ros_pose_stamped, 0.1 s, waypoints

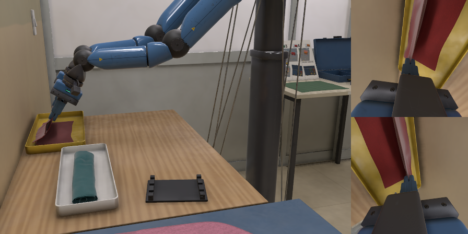R 759 -84 95, 54 0 -84, 84 1 54, 2. L 758 110 95, 54 0 -84, -84 0 -54, 2. Base. Camera 644 1371 434, -24 -93 -28, -97 25 -1
right_pose: {position: {x: 0.7586, y: -0.0837, z: 0.0950}, orientation: {x: 0.676, y: 0.681, z: 0.200, w: 0.198}}
right_gripper: {position: 0.0020}
left_pose: {position: {x: 0.7578, y: 0.1099, z: 0.0955}, orientation: {x: -0.679, y: 0.678, z: -0.198, w: 0.200}}
left_gripper: {position: 0.0021}
base: {forward: 0.0000, left: 0.0000, turn_left: 0.000}

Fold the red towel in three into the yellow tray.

right_pose: {position: {x: 0.7272, y: -0.0830, z: 0.0560}, orientation: {x: 0.675, y: 0.681, z: 0.200, w: 0.200}}
right_gripper: {position: 0.0000}
left_pose: {position: {x: 0.7260, y: 0.1107, z: 0.0658}, orientation: {x: -0.679, y: 0.677, z: -0.198, w: 0.202}}
left_gripper: {position: 0.0000}
base: {forward: 0.0002, left: 0.0001, turn_left: 0.000}
